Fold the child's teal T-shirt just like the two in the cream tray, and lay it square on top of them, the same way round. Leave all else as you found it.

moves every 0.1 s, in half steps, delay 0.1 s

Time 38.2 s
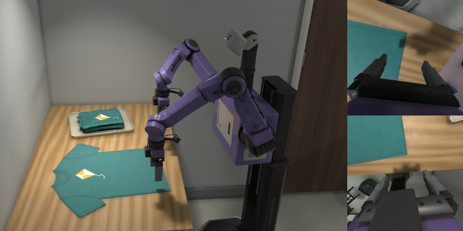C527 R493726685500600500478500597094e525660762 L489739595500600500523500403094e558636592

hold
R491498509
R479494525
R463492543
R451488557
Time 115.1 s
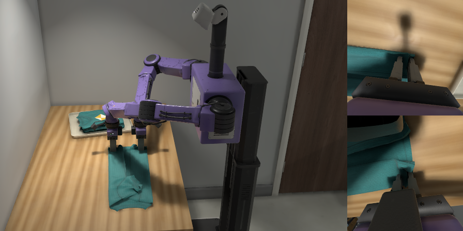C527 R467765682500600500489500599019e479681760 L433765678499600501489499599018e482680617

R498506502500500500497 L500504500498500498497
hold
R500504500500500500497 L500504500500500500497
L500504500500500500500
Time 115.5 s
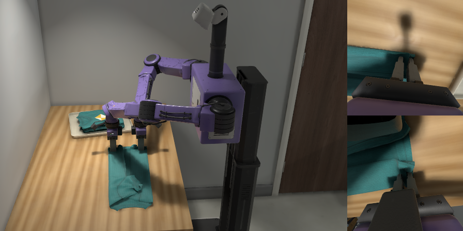C527 R467765682499600500488500599015e479681761 L433765678500600500489500599014e482680618

R500504500500500498497 L500504500500500500497
hold
R498504502500502498497 L500504500500500500497
hold
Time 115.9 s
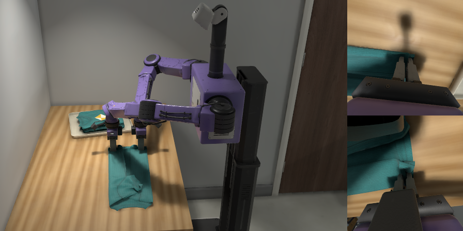C527 R467765682500600500488500599011e479681761 L433765678500600500489500599010e482680617

hold
R500504502502500500500
R500504502502500500497
R500504502502500500507
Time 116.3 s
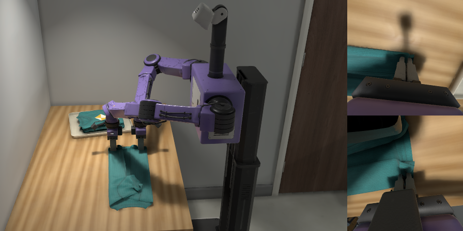C527 R467765682500600499489501599009e479681761 L433765678499600500489500599007e482679617

R500504502500500500507
hold
hold
hold
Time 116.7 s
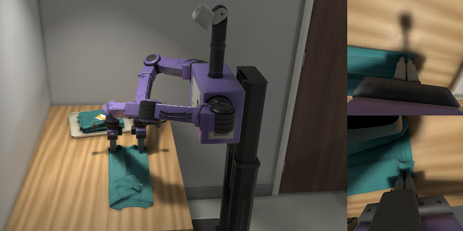C527 R467765682500600500489500599008e479681760 L433765678499600500489500599007e482679617

R500498502500500500492 L500498500500500498497
R500490502 L500490500e499500494
R500478500500500500497 L500478500
R500466500e502486504 L500466500500500500500
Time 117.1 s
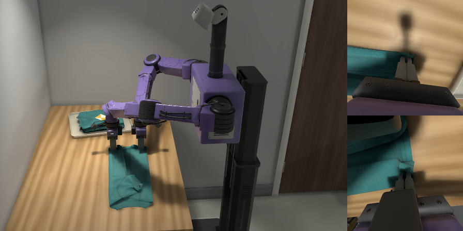C527 R467765683500600500488500599007e479681761 L433765678500600500489500599005e482679617

R500452498e502480504 L500450500500500500497
R500440498e505476509 L500438498
R499428496e503468506 L501428494500500500500
R501422492 L501422492
